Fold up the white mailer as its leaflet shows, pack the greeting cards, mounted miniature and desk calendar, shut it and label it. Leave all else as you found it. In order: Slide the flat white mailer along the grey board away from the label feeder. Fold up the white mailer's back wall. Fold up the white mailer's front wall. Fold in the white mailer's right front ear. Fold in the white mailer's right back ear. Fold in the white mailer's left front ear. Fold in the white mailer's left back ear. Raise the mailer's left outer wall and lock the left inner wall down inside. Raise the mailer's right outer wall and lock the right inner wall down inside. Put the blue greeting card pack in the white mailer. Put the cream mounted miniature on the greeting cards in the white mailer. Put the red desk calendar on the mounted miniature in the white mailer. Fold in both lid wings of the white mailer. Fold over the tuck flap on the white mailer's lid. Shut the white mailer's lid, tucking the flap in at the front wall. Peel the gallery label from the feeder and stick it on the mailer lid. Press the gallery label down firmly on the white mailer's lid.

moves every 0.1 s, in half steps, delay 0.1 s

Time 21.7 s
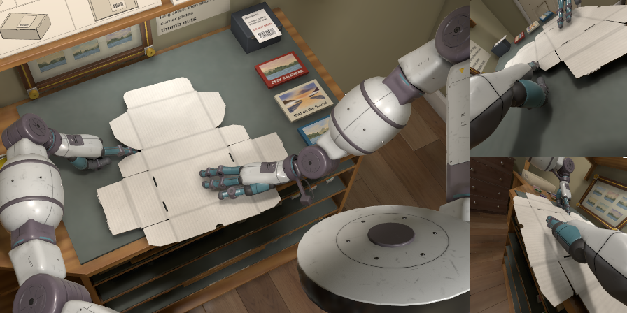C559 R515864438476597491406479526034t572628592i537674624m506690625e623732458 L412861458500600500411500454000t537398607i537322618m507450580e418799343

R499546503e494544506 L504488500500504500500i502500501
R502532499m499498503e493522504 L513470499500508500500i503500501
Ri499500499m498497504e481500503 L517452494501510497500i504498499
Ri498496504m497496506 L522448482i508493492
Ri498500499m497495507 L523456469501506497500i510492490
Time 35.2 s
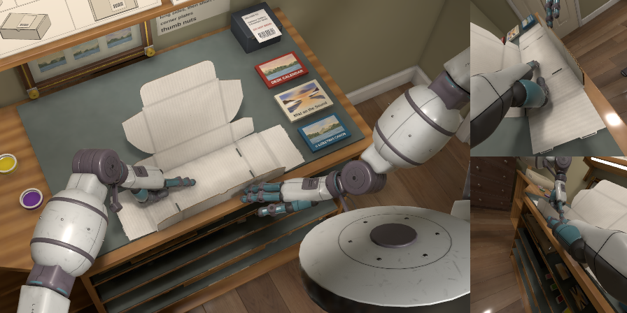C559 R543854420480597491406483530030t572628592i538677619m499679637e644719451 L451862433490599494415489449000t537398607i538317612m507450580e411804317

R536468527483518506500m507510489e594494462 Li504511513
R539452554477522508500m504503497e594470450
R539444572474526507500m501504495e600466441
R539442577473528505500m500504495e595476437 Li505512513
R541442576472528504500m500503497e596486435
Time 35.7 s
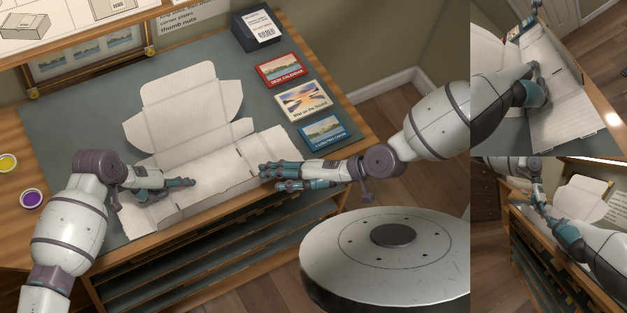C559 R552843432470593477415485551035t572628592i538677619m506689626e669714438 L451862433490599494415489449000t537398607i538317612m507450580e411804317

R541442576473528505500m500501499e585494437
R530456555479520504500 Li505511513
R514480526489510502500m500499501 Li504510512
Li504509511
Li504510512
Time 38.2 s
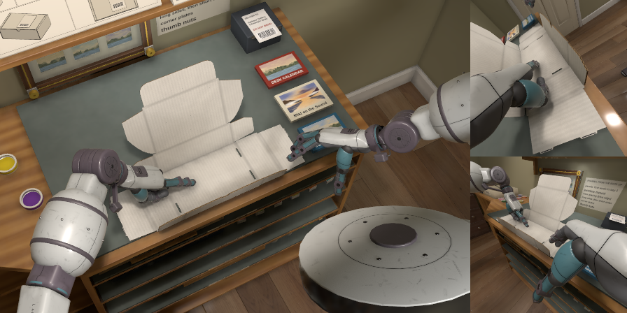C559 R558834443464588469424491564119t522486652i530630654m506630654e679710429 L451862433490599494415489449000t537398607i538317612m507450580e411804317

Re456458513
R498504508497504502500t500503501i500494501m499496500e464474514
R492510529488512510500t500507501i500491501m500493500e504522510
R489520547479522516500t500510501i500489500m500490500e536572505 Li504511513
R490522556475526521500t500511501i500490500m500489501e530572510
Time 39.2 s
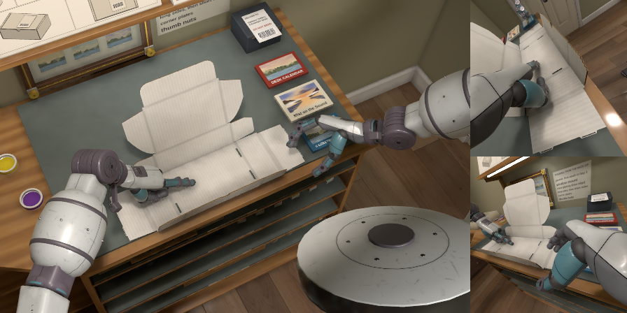C559 R552840460434564460446498584074t521509653i530603655m506605654e672722438 L451862433491599494415489449000t537398607i539317612m507450580e411805317

R477540501487516513500t500510500i500489500m500489500
R466544476493510507500t500510500i500489500m500489500e482546523 Li501511513
R455538462t500509500i500495500m500490500e466534529
R448526467t500509500i500496500m500495500e451518531 Li502511513
R448516481t500503500m500497500
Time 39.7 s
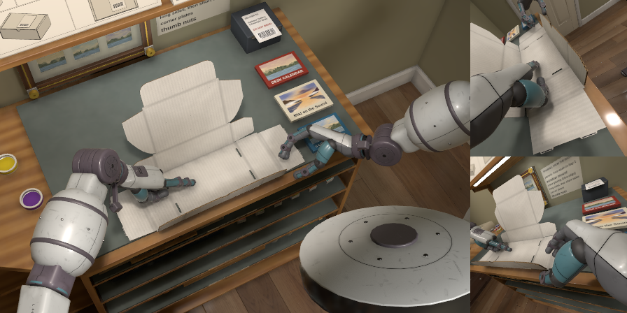C559 R543848456428557461453501588045t521524653i530590655m506590654e665732445 L451862433490599494415488449000t537398607i538318613m507450580e411804317

R449504502t500503500 Li503511513
R453496523t500503500i500497500m500498500
R456494535t500501500i500499500m499500500 Li504511513
R454492536t500501500
R448490530i500501500
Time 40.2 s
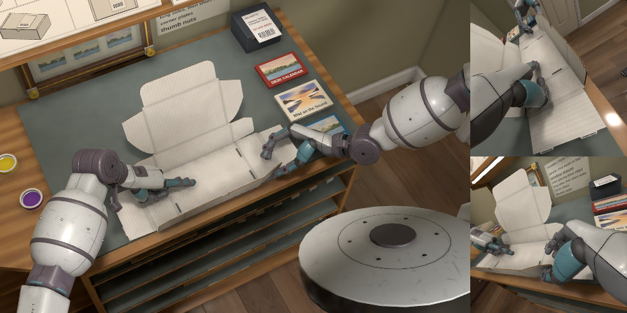C559 R532848459428557461453501588041t521526654i530587655m506588654e655732449 L451862433490599494415489449000t537398607i538318613m507450580e411804317

R442490518t501502499 Li505512513
R441494504m501500500
R443496489t502503499
R445500476t502503500
R451506467e456504513 Li503511513
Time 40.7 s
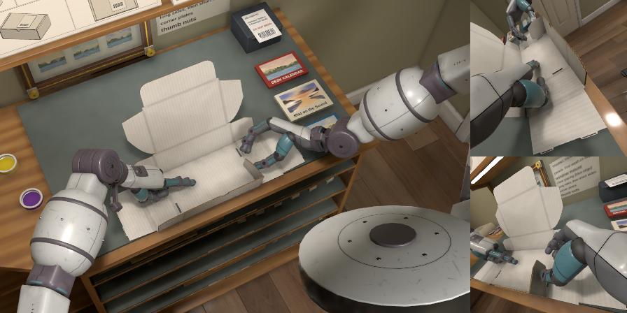C559 R519846461428557461453501588040t521528653i530588655m506589654e643730454 L451862433490599494415489449000t537398607i539318613m507450580e411804317

R453508463e467514511
R460508464e470516509 Li502511513
R467506471t500499500e477512508 Li501511513
R480504484t500498501
Li501511513
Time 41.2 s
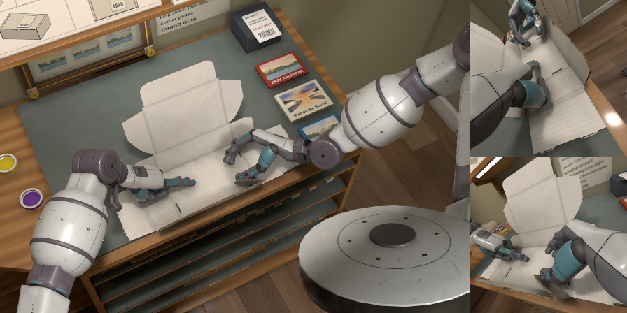C559 R508847453428557461453501588038t522530653i530588655m506589654e633732457 L451862433490599494415488449000t537398607i538317612m507450580e411804317

Rt500498501
hold
Rt500498500
R502502503 Li503511513
R525500524
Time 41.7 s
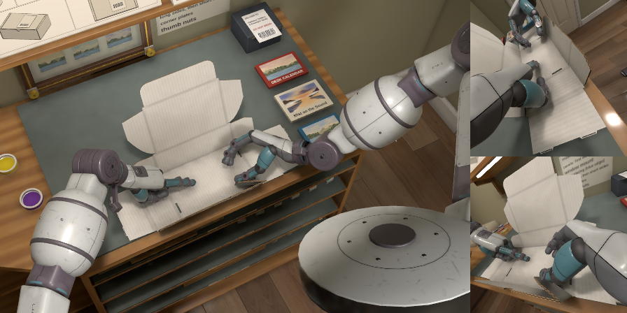C559 R508847453428557462453501588040t522528654i530588655m506589654e633733457 L451862433490599494415489449000t537398607i538317612m507450580e411805317

R553500549 Li504511513
R576498568
R585498571t499500500
R583500578
R576502582t500501500e580522469
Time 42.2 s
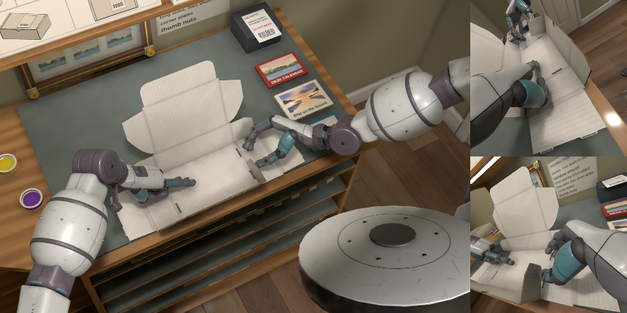C559 R526847468428557462453500588041t521527654i530588655m506589654e656739450 L451862433490599494415488449000t537398607i538318613m507450580e411805317

R558506588e527500487 Li504511513
R533506593
R497508589
R465510576 Li503512513
R445508544 Li503511513
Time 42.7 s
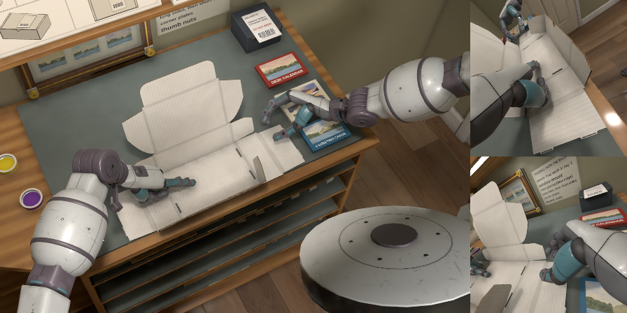C559 R533848488428557461453501588040t521528654i530588655m506589654e654737450 L451862433490599494415488449000t537398607i538318613m507450580e411804317

R440506510
R448504478
R461498461 Li502511513
R484498449
R501494445 Li501511513
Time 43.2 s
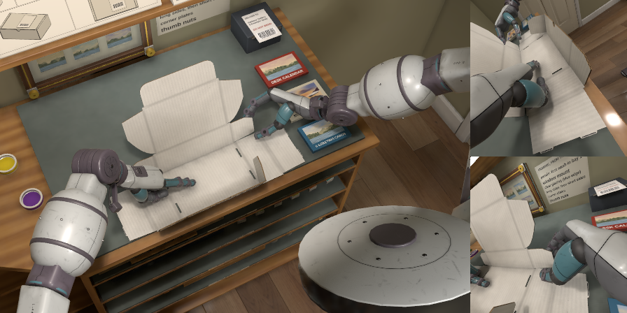C559 R521848485428557461453501588040t521528654i530588655m506589654e648741453 L451862433491599494415489449000t537398607i538317612m507450580e411804317

R507494444e527498490
R501490442e507476496
R485490443e483472503 Li502511513
R471490447500498500500
R460496452 Li503511513
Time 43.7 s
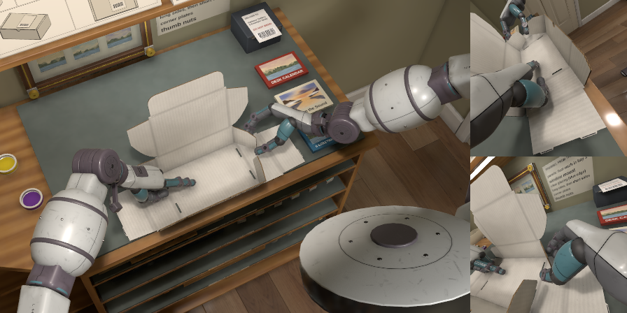C559 R520846471427557462454500589041t521528654i529589655m506589654e649737453 L451862433490599494415489449000t537398607i538318613m507450580e411804317

R453500459i501498500e461494513
R449506464t499498500e455500514 Li504511513
R448508467t499497500
R449506476t499497500
R452508481t499498500
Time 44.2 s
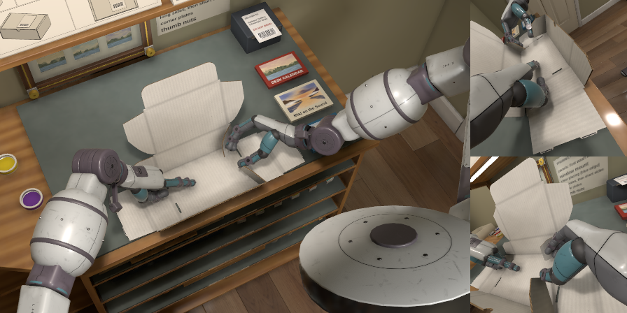C559 R509846463428557461453500588039t522528653i530587655m506588654e639736456 L451862433490599494415489449000t537398607i538318613m507450580e411804317

R467506490i500501500
hold
Rm499500500
Rt500501500
Li503511513
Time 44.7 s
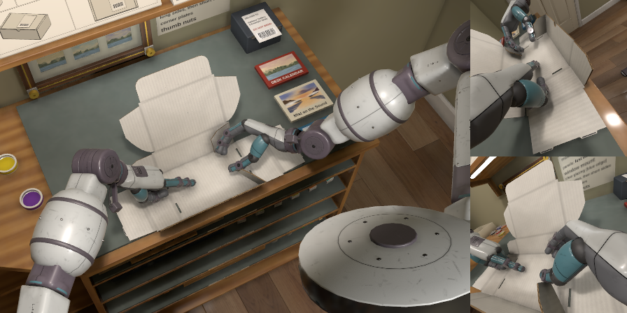C559 R504847461428557461453500588040t521527653i530588655m506588654e631735457 L451862433490599494415489449000t537398607i539318613m507450580e411804317

Li502511513
R509500504
R541500512
R571498519m500501501
R588496527
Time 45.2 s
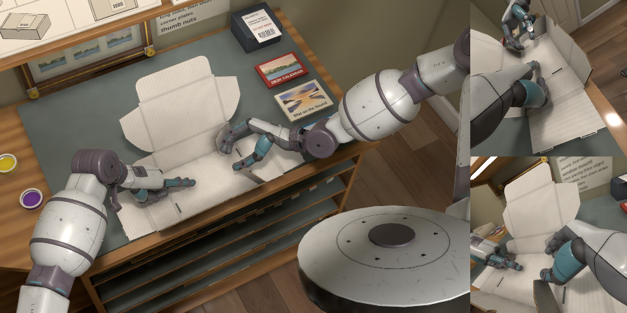C559 R511847463428558462453500588039t521528653i530588655m505588654e640736455 L451862433491599494415489449000t537398607i538317612m507450580e411804317

R586490528502500499500 Li501511513
R580482525503500493500m501499500 Li501511513
R566472515506500487500e565464468
R550460504509498480500e535432473 Li502511513e500496512
R539454494513498475500e499400479
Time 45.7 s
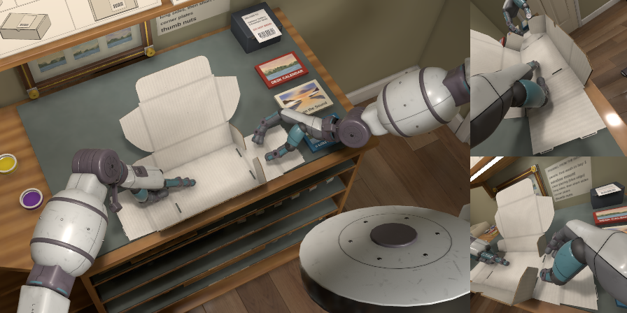C559 R529843468431563464454500589039t521528653i530588655m506588655e657733449 L451862433491599494415489449000t537398607i538318613m507450580e411804317

R531446490515498471500e468366480 Li503511513
R530452488514500470500e439356479
R522468493510500479500 Li504511513
R509486499505500490500
hold
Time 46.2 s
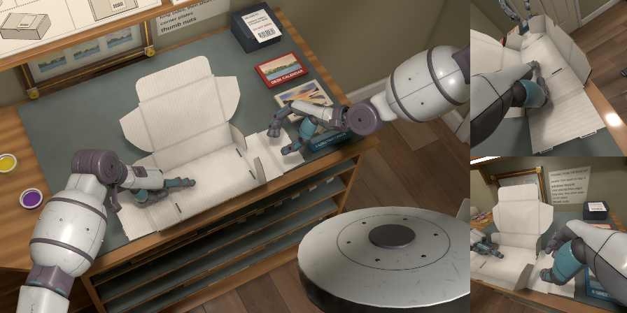C559 R537832465445578471453499589039t521528653i530588655m506588655e652706443 L451862433491599494415489449000t537398607i538317612m507450580e411804317

Li505511513
Li504511513
R498500501 Li503511513
R501498502
R507496503 Li502511513
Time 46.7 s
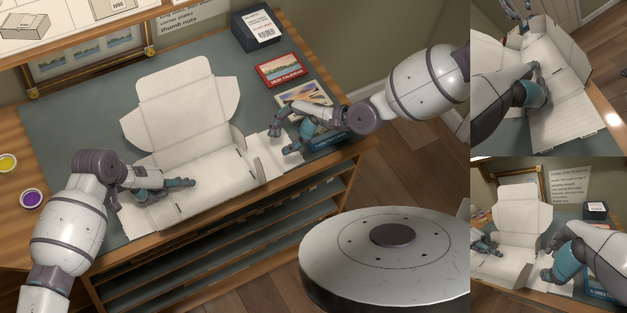C559 R537833466446579471453500588039t521528653i530588655m506588655e650704443 L451862433491599494415489449000t537398607i539317613m507450580e411804317

R513494501
R517490501497498499500 Li501511513
R520486502e528494485
R525486503 Li500511513
R528484503497500499500
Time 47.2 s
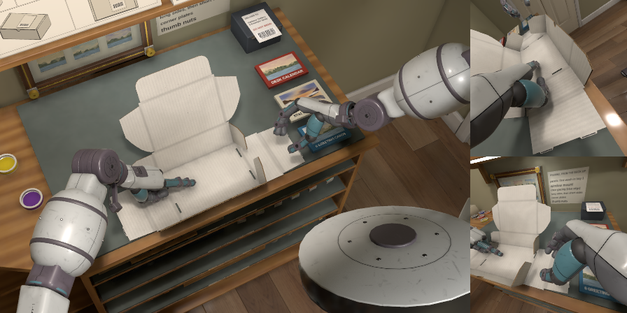C559 R542829466446579470452501588039t521528653i530588655m506588655e657703440 L451862433491599494415489449000t537398607i538318613m507450580e411804317

R533484500 Li501511513
R535482499497498499500e547496473 Li502511513
R538484497496498498500e552500470
R538482497e561508466 Li503511513
R542484495494500499500e565512464 Li504511513
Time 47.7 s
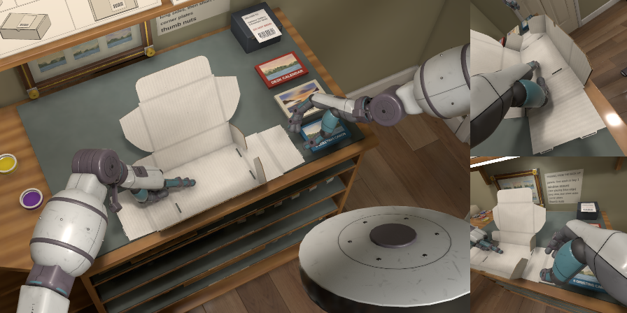C559 R552825465447578468452504588039t521528653i530588655m506588655e670704432 L451862433491599494415489449000t537398607i538318613m507450580e411804317

R544484491494498499500e561514461
R545488488494498499500 Li504511513
R544490487494498499500
R540490484493498497500
R539494483495498496500e563536458
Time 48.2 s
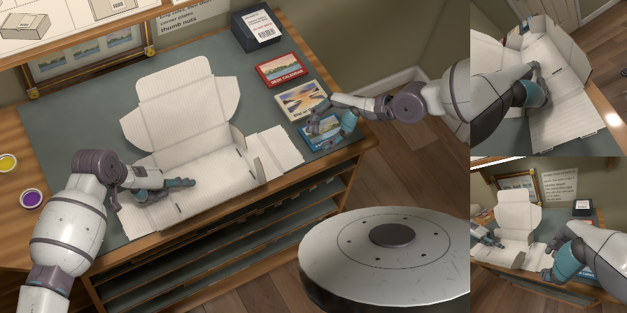C559 R562822462447577464451507587039t521528653i530588655m506588655e684708424 L451862433491599494415489449000t537398607i539317613m507450580e411804317

R535496480495498496500e560544457 Li503511513
R532502480495498496500e559556458
R528506477495498496500e557562459 Li502511513
R521506477496496498500e554568461 Li501511513
R517508478495496496500e547574466
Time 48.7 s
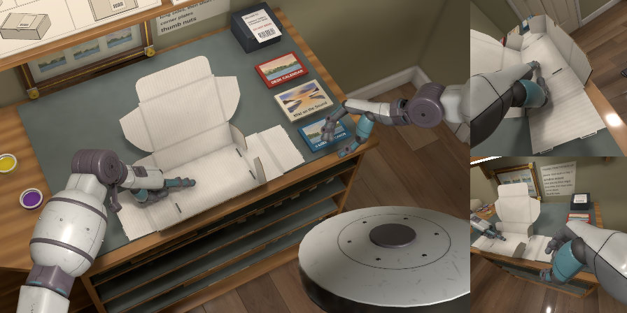C559 R571821456450577460450512586039t521528653i530588655m506588655e699719413 L451862433491599494415489449000t537398607i539318613m507450580e411804317

R511514476e539582468
R503512479497498495500e535584473 Li501511513
R496514479498498494500e525584479
R492512484e519584481 Li503511513
R487520482500496496500e511596491 Li502511513
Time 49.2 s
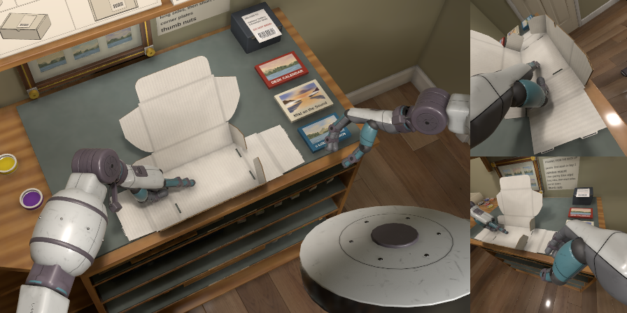C559 R572825450454578457449516584039t521528653i530588655m506588655e710744404 L451862433491599494414489449000t537398607i538318613m507450580e411804317

R478510488501496494500e505592492 Li503511513
R473514487503498493500e496592500 Li502511513
R466506491504498495500e489588505
R462506493504498495500e482588509
R460506497506500494500e476582515
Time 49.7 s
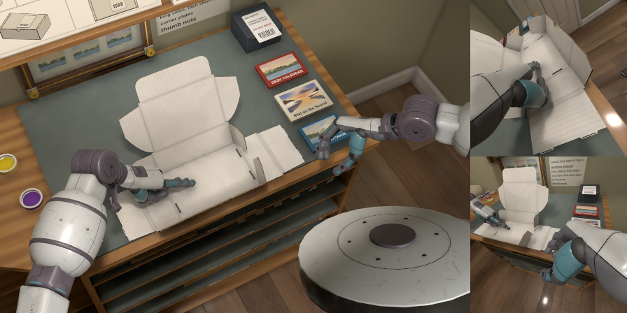C559 R566827447459581458448517584039t521528653i530588655m506588655e709762404 L451862433491599494415489449000t537398607i538318614m507450580e411804317

R458502498507500496500e473574517
R454498498507500496500e468572520
R452492499510500496500e465566522
R452490502510500496500e459562526
R452490502510502496500e456558528
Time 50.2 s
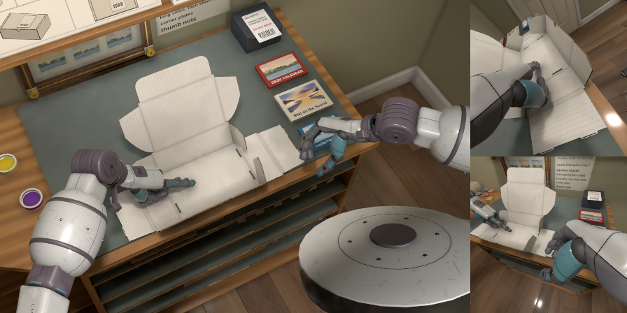C559 R556827446462585463448513585039t521528653i530588655m506588655e702781409 L451862433491599494415489449000t537398607i538318614m507450580e411804317

R453486504510502496500e454552529
R454484503510502496500e457542530
R456482502509502499500e458536527 Li501511513
R459482502509502499500e459532526
R462482503509502499500e459528526
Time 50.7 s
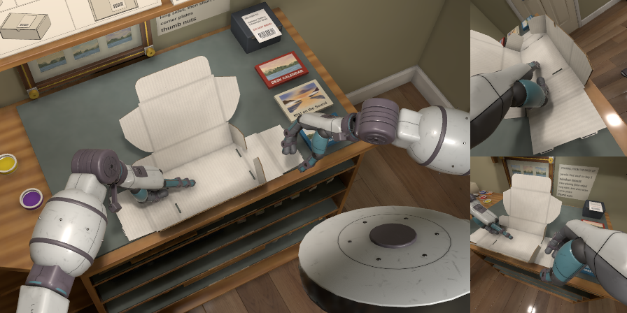C559 R544823447463588471450508586039t521528653i530588655m506588655e691793416 L451862433491599494414489449000t537398607i538318614m507450580e411804317

R464480504509504499500e461524525
R469482503507504500500e465520520
R472484504507502500500e469516518
R476488503e473512517
R479488501504502500500e476510515
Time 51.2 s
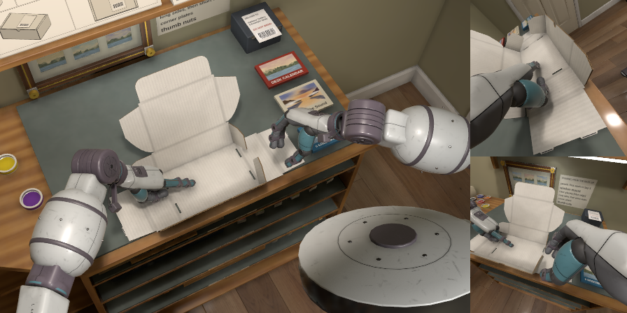C559 R536818448463590478452502588039t521528653i530588655m506588655e681799422 L451862433491599494414489449000t537398607i538318614m507450580e411804317

R484492501 Li502511513
R489492502503502501500
R494498502
hold
hold
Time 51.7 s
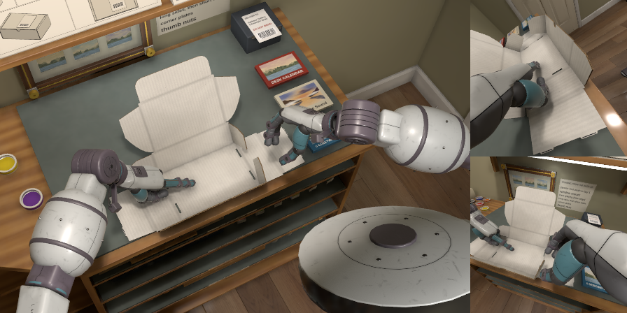C559 R533816448462591480453500588039t521528653i530588655m506588655e677801424 L451862433491599494414489449000t537398607i538318614m507450580e411804317

hold
R471516473514500491500t500504500i500496500m500495499
R442530447525502484500t500505500i500495500m500494499
R422538429533502481500t500505500i500495500 Li503511513
R422536433533502481500t501507499i499496499
R433540439530502483500t500501500i500499500e380562517
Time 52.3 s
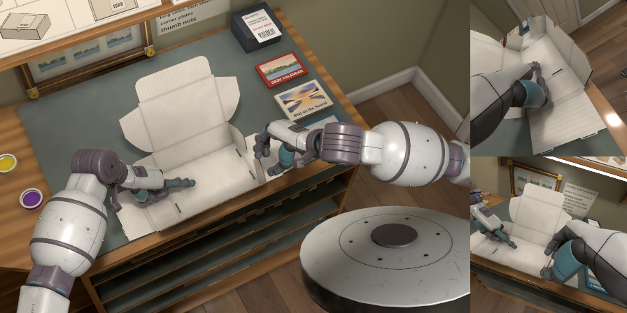C559 R525821440470595493454492588030t521533653i530583655m506583654e663811428 L451861433491599494415489449000t537398607i538318614m507450580e411804317

R446544449525502487500t500504499i500497499m500499500e400550507 Li502511513
R460552464520502490500t500498500i500500501m499500500e433542495
R472556478512502493500e461536487 Li501511513
R482558490507502496500e485526484
R486554500505500497500e497520483 Li500511513
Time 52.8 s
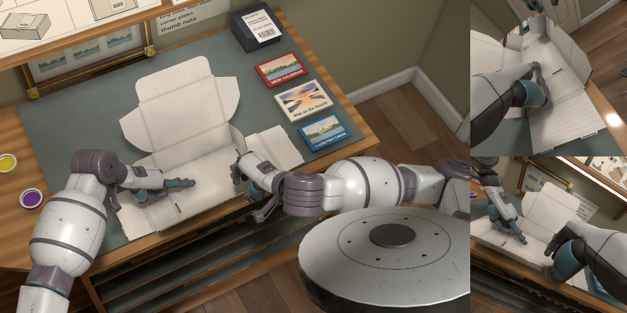C559 R513833429481597513454479586027t522535653i530582655m505582654e641824428 L451862433491599494415489449000t537398607i539318614m507450580e411804317

R488548507e503514486
R490544514e507508489
R490542518e509506492
R490538518e507504493
R493524511 Li502511513
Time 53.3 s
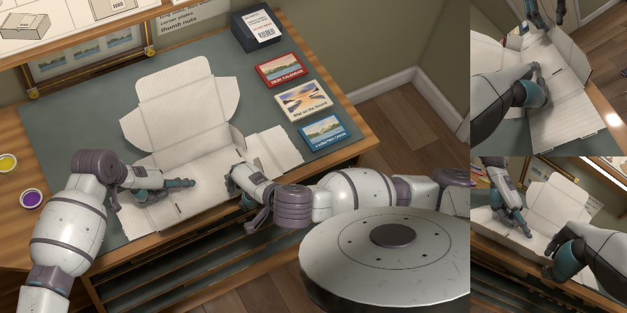C559 R510846432482597515454478586028t522534653i530582655m505582654e642828425 L451862433491599494414489449000t537398607i538318614m507450580e411804317

R499510506
hold
Li502511513
Li503511513
R498502501
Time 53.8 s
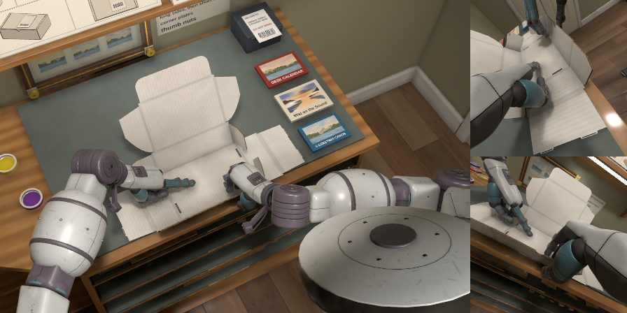C559 R509848432482597515454478586028t522534653i530582655m505582654e642828425 L451862433491599494414489449000t537398607i538318614m507450580e411804317

R497502499
R497502499
hold
Li502510512
hold
Li501510512
Rt500502500i500494499m501497500
Rt500504500i500493499m501496500
Rm500496500 Li501510512
Rt500503500i500496500m500496500
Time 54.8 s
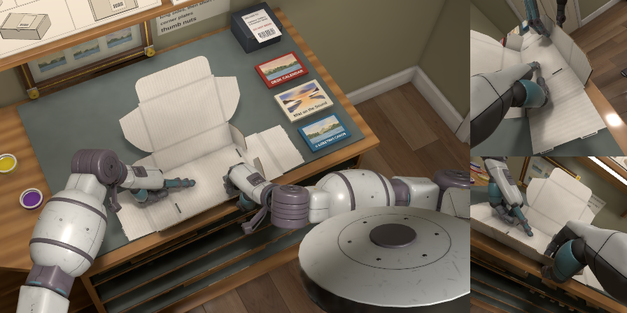C559 R509848432482597515454478586022t522536653i530577654m506580654e642828425 L451862433491599494414489449000t537398607i538318614m507450580e411804317

Rt500503500i500496500m500496500
Rt500503500i500496500m500496500
Rt499503500i500496500m500496500
Rt499503500i500496500m500496500
Rt500503500i500496500m500496500
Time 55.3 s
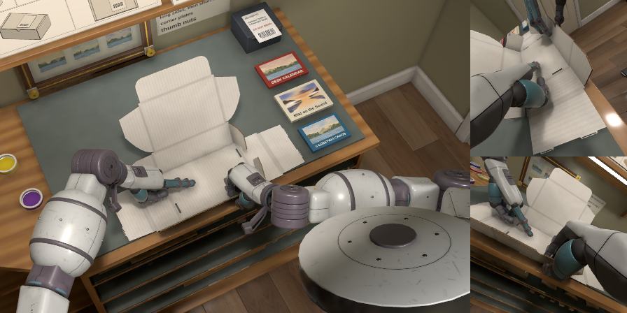C559 R509848432482597515454478586012t522540653i530571654m506574654e642828425 L451862433491599494414489449000t537398607i538318614m507450580e411804317

Rt500504500i500499500m500496500
Rt500504500i500501500m500496500
Rt500504500m500495500
Rt500504500m500501500 Li502510512
Rt500499500i500499500m500499500
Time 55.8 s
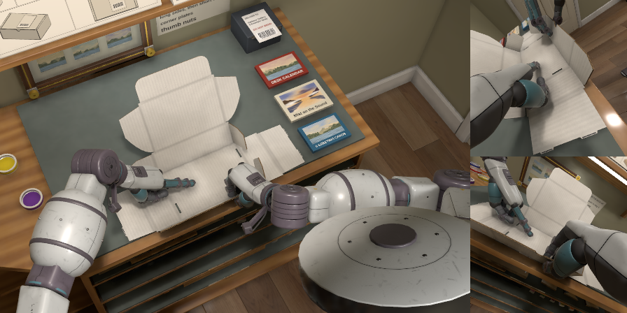C559 R509848432482597515454478586003t521546653i530570655m506568655e642828425 L451862433491599494414489449000t537398607i538318614m507450580e411804317

Rt501509497i500493498m500496498
Rt502519493i499486495m500491497
Rt503527489i499482492m501490495
Ri499484493m501490495
Rt503526489i500484493m501489495
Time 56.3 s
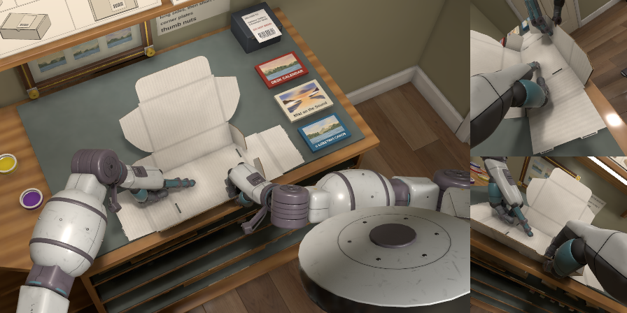C559 R509848432482597516454478586000t521548652i529567654m506568655e642828425 L451862433491599494414489449000t537398607i538318614m507450580e411804317

hold
R497500507493500497500
R491498515483502492500
R488496522475502487500
R487498525474500486500
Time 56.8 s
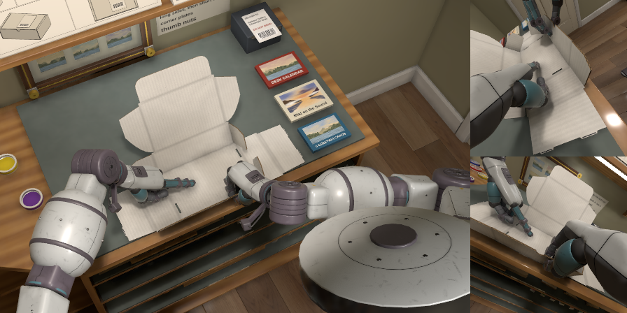C559 R508847433484598511453483587000t522549652i530566654m506567655e640828426 L451861433491599494415489449000t537398607i538318614m507450580e411804317

R490504521479500490500 L497506495
R492508514486500492500 L494484494
R495510508 L490458492
R498512504 L482434490
L478420488496498505500i499501500
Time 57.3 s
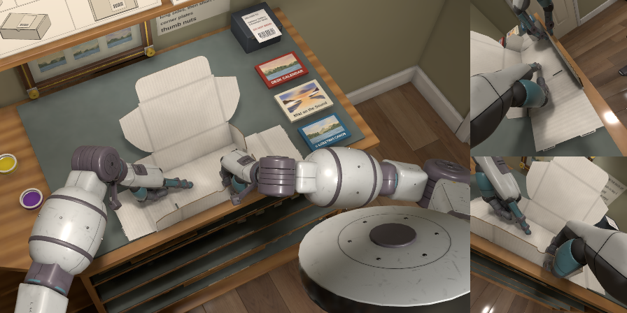C559 R507847437492600496453500588000t522549652i530566654m506567654e634826429 L450858432488599492415486450000t537398607i540325623m507450580e410802317

L476422484497492499500i498497496
L475438480496484493500i498496495
L473458477494476487500i499496496e484476463
L474474474494470483500
L473478472495466482500
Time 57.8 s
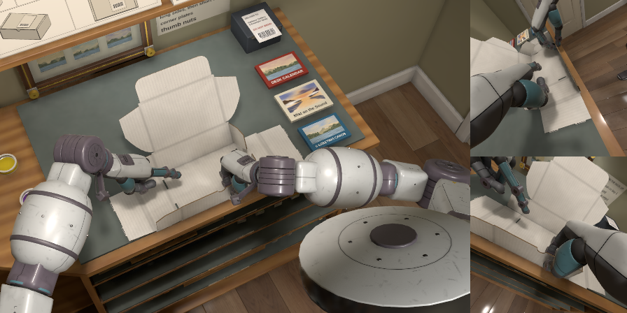C559 R507847437492600496453500588000t522549652i530566654m506567654e634826429 L445840427492599489420487442000t537398607i538324620m507450580e405795312

L475482471494466480500
L475478471494466480500
L475480471495466482500
L475480471495466482500
L476482470495466482500
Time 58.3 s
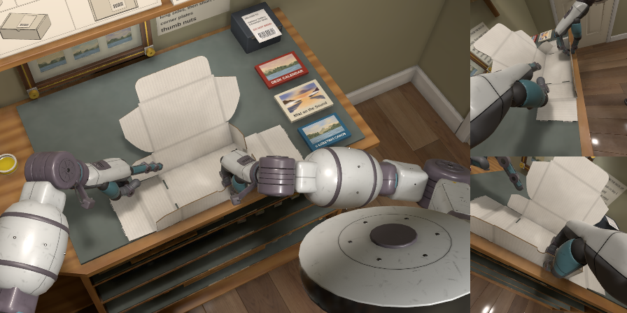C559 R507847437492600496453500588000t522549652i530566654m506567654e634826429 L439834419512598485439495421000t537398607i538323620m507450580e402791298

L474480469495466482500
L475480468495466482500
L475480471495466482500
L481486477495474484500
hold
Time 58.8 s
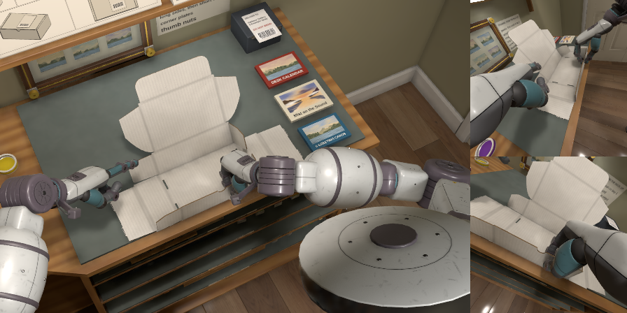C559 R507847437492600496453500588000t522549652i530566654m506567654e634826429 L434828411532594488465500406000t537398607i538323620m507450580e401786282

Rt503524490i499484493m501489494
L499504503500500500500
hold
hold
Lt500502501i499502502
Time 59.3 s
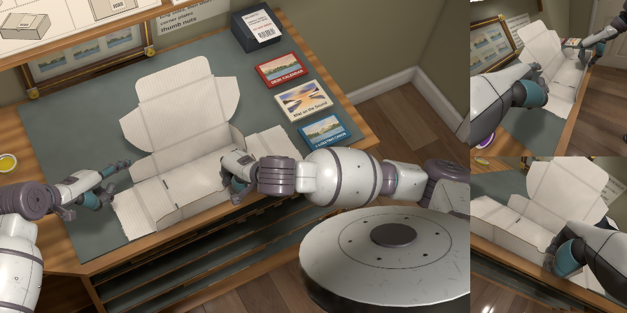C559 R507847437492600496453500588000t522549652i530566654m507567654e634826429 L433827410536593489471500404000t537398607i538323620m507450580e401785279

Lt497518524i494512513m500500502
Lt492552544i489524522m501498506
Lt488587544i488534525m501498509
Lt488595522i490532519m501499507
Lt492560505i494522511m500498506
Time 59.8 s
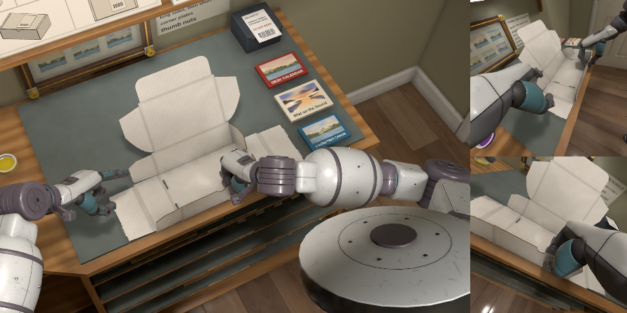C559 R507847437492600496453500588000t522549652i530566654m507567654e634826429 L433827410536593489471500404042t528463655i526352645m508448587e401785279

Lt496534495i498513505m500497505
Lt498514496
Li500503501
hold
hold
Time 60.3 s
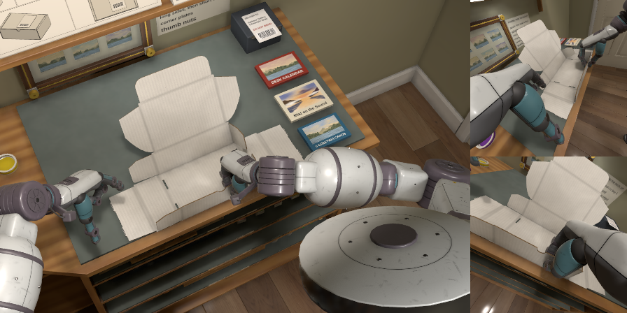C559 R507847437492600496453500588000t522549652i530566654m507567654e634826429 L433827410536593489471500404084t521512652i522370652m508445593e401785279

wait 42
Rt503523491
hold
hold
hold
hold
hold
hold
L500502500501498497500t500498501i499503501
L504510500501488490500t500490502i499511502
L511518498503476482500t500487502i500514502
L514524496501470476500t500486501i500514501e503492456
